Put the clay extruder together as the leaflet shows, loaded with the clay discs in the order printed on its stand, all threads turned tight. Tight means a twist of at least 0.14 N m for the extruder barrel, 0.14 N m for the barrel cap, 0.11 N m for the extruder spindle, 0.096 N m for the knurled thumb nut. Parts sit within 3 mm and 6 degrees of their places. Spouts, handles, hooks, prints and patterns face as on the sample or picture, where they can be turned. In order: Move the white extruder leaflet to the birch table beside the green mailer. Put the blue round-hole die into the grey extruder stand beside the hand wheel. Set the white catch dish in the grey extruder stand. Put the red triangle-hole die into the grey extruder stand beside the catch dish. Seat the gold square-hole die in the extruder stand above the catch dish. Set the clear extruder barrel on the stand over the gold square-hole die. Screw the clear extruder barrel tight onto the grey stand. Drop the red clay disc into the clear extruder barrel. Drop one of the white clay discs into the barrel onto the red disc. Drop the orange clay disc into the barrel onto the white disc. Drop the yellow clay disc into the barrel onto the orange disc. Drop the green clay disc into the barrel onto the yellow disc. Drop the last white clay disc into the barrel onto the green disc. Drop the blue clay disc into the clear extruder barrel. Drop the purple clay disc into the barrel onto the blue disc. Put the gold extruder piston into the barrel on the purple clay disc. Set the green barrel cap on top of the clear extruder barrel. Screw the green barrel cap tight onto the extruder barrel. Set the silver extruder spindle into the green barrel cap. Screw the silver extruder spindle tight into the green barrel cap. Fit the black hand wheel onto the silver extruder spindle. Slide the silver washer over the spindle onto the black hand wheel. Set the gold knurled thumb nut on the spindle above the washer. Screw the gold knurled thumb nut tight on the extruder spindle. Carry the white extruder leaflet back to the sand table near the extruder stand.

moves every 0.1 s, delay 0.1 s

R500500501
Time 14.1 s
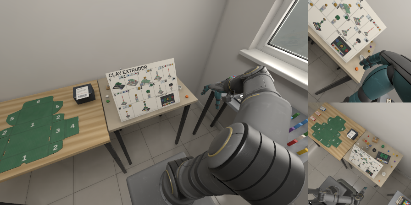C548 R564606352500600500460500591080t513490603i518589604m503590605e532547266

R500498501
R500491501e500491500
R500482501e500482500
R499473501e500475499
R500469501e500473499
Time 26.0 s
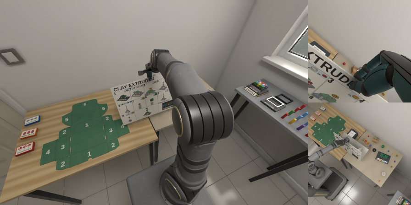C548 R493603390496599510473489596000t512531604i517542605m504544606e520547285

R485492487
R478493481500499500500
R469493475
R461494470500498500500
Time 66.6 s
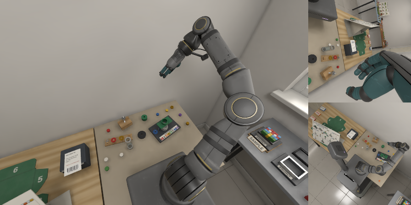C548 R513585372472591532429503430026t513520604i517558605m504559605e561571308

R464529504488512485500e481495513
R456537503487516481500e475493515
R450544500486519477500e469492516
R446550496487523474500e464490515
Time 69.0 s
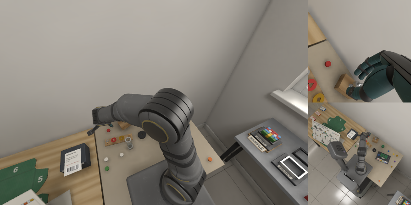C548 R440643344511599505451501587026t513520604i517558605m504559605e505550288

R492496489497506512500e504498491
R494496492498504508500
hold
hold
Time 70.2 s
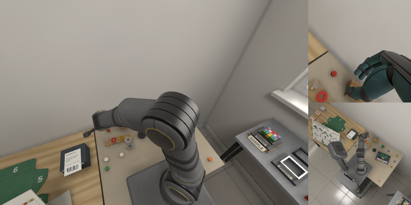C548 R437641340497600502457497590026t513520604i517558605m504559605e507549285

R500501501t500499500i500501500m500501500
R500508501t500493500i500507500m500506500
R500519501500500501500
R501535500
R501549500
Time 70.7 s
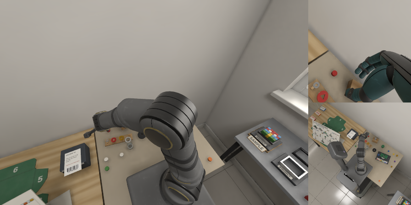C548 R437644340497600502457497590035t513515604i517564605m504564605e505550285

R501558500
R501559500
R500549500499500501500
R500536500
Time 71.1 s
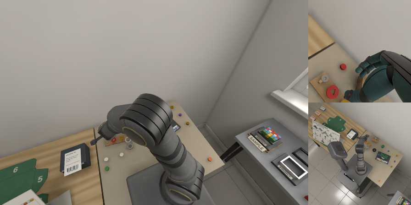C548 R437662340497600502457497590039t513513604i517565605m504565605e494555289

R500520500
R501509500
hold
hold
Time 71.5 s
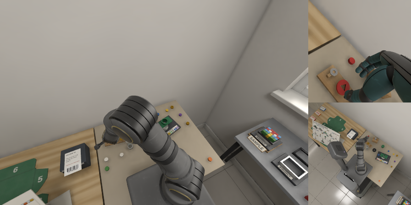C548 R437671340496600501457497590039t513513604i517565605m504565605e488560293

hold
R500504501
R500510501
R499518501
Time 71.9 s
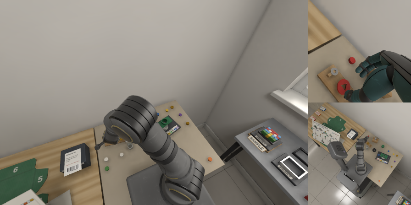C548 R437672340496600501457497590039t513513604i517565605m504565605e488560293

R499523500
R500522500500500500500
R501518500
R501510500
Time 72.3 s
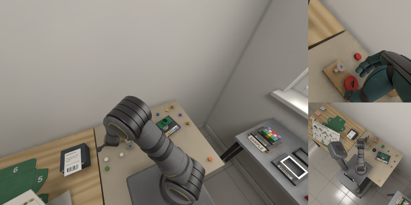C548 R437679340496600501457497590039t513513604i517565605m504565605e484564297

hold
R500501501
hold
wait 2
Rt500506500i500495500m500495500
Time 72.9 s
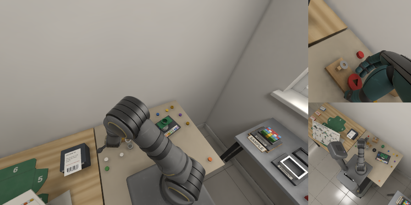C548 R436681340496600501457497590039t513513604i517565605m504565605e483566298

hold
Rm500495500
Rt500504500i500496500m500495500
R501499501500499500500t500504500i500496500m500495500
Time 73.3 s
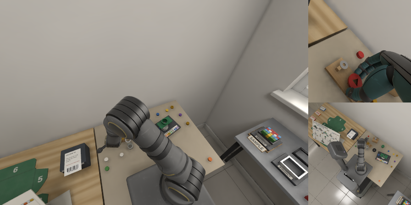C548 R436681340496600501457497590029t513519604i517561605m504560605e483566298

Rt500499500i500496500m500498500
Rt500503499i500499500
R501498500t500508498i500498499m500499499
R502491501t501513497i500496499m500498499
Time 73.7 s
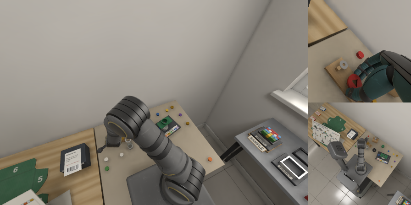C548 R437681340496600501457497590027t513518604i518559605m504558605e483566299

R506482502500502500500t501511498i500495499m500497499
R515474506500508500500i500493499m500496499e512482483
R524470509500514500500e516480480
R528473511500519500500e515483482
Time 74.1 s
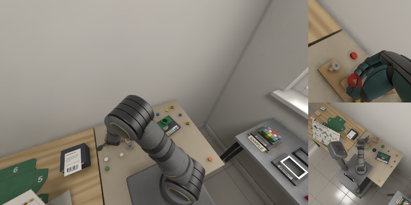C548 R439675341496600502461497592025t513521604i518559605m504558605e486562296

R529479511500522500500t500509498i499494499
R528484511500524499500t500510498
R527486511500524499500
R526488510500524499500t500506499i500496499m500497499
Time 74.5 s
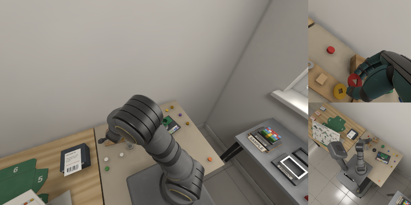C548 R449668344496600503486496599025t513521604i517559605m504558605e491557291

R526489510500524500500
R526490510500525500500
R527490510500525500500
R527490511500525500500
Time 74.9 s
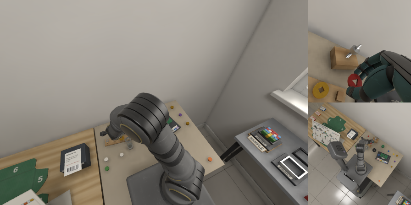C548 R457664348497600504514497599026t513520604i518559605m503558605e494555291

R527491511500524500500
R527492511500524500500
R527492511500524500500
R527492511499524499500
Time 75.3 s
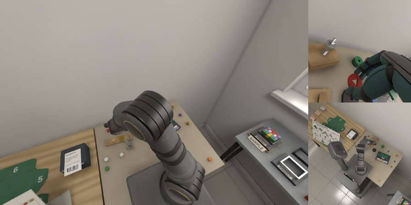C548 R467661351498600504542497591026t513520604i518559605m503558605e496555291

R527493511499524499500
R527493511500524500500
R528494511500524500500
R528494511500524500500
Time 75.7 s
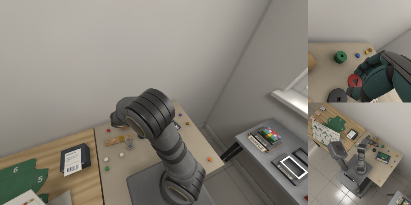C548 R476659355500600504566497575026t513520604i518559605m503558605e497555293

R528495511500525500500
R528495511500525499500
R528495511500524499500
R527496511500524499500
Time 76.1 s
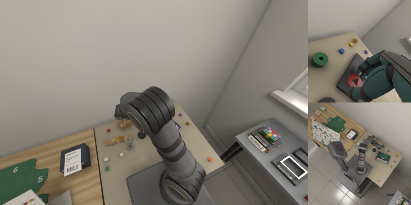C548 R485657358501600504585497553026t513520604i518559605m503558605e497555296

R528496511500524500500
R528497511500524500500
R528497511500524500500
R528498511500524500500
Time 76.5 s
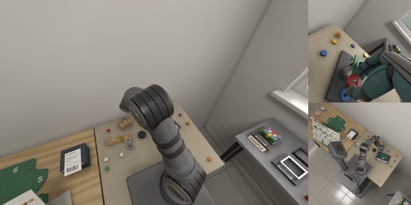C548 R494656362502600504596497527026t513520604i518559605m503558605e497557299

R528499511500524500500
R528499512500524500500
R528500512500524500500
R528501511500524500500
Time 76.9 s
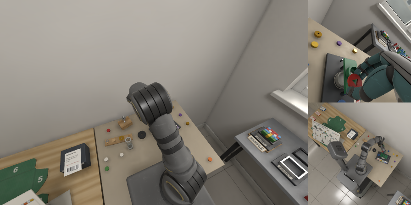C548 R504656366503600503600497499026t513520604i518559605m503558605e497559304

R528502511500524500500
R528503511500524500500
R527504511500524500500
R528506511500524500500
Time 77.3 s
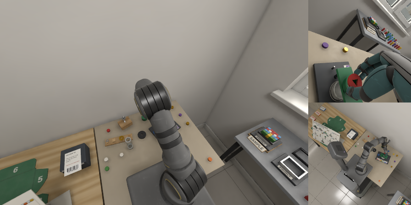C548 R513656369504600502596497471026t513520604i518559605m503558605e498563311

R528508511500524500500
R529512511500524500500t501508499i499495499
R529518511500523500500
R526529510500518500500
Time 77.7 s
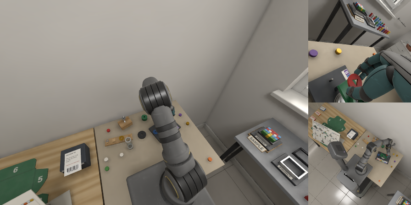C548 R523660373504600500583497445026t513520605i517559605m503558605e500569319

R519538508500513500500t501509498
R511538504t501510497i500494498
R505532502
R502519501t500508498
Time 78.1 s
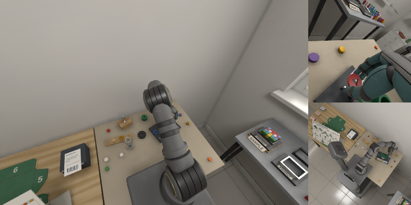C548 R529671375504600500574497433025t513520604i517559605m503558605e502579327

R501509500t500506499i500496499
hold
hold
hold
hold
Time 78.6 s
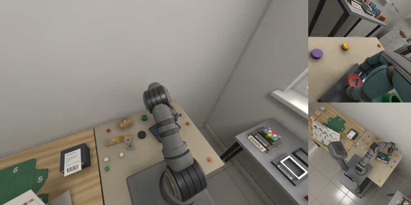C548 R529675375504600500574497433026t513520604i518559605m503558605e502582329

hold
R500501500500498501500
R499502500499495501500
R499503500499494501500
R499504501
R500504501500497501500
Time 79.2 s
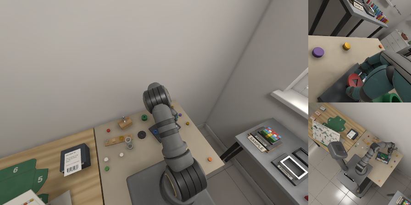C548 R529676375503600499577497436026t513520604i518559605m503558605e502581329

R500504500
R500504500
R500503500
R500503500
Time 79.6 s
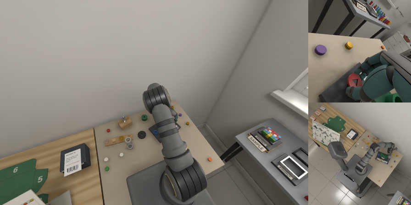C548 R529677375503600499579497438026t513520604i518559605m503558605e501582329

R500504500
R500505500
R500506500t499507499
R501507500
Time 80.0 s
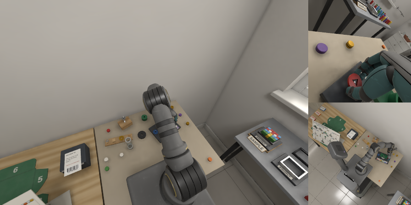C548 R529679375503600499579498438026t513520604i518559605m503558605e501583329

R501507500
hold
R500502500
hold
